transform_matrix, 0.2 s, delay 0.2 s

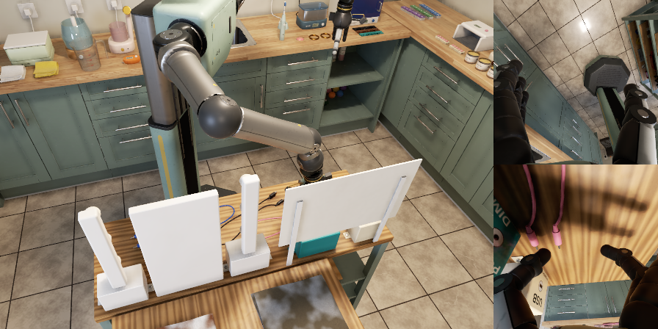R 573 -291 46, 22 16 -96, -54 84 2, 64, tips 0 -42 140, 23 103 129, 0 40 142, -23 103 129. L 501 418 276, 0 0 -100, 0 -100 0, 126, tips 0 76 145, 23 -74 147, 0 -74 147, -23 -74 147. Base. Camera 572 -1123 994, -21 69 -70, 95 30 1
right matrix: -0.811 -0.543 0.217 0.573 -0.520 0.839 0.158 -0.291 -0.268 0.015 -0.963 0.046; gripper: 0.064; thumb: 0.000 -0.042 0.140; index: 0.023 0.103 0.129; middle: 0.000 0.040 0.142; ring: -0.023 0.103 0.129
left matrix: 1.000 0.000 -0.002 0.501 0.000 -1.000 -0.001 0.418 -0.002 0.001 -1.000 0.276; gripper: 0.126; thumb: 0.000 0.076 0.145; index: 0.023 -0.074 0.147; middle: 0.000 -0.074 0.147; ring: -0.023 -0.074 0.147
base: 0.000 0.000 0.000

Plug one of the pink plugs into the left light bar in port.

right matrix: -0.849 -0.499 0.175 0.574 -0.459 0.860 0.224 -0.294 -0.262 0.109 -0.959 0.026; index: 0.023 0.104 0.129; middle: 0.000 0.041 0.142; ring: -0.023 0.104 0.129
left matrix: 1.000 0.000 -0.001 0.501 0.000 -1.000 -0.001 0.418 -0.001 0.001 -1.000 0.276
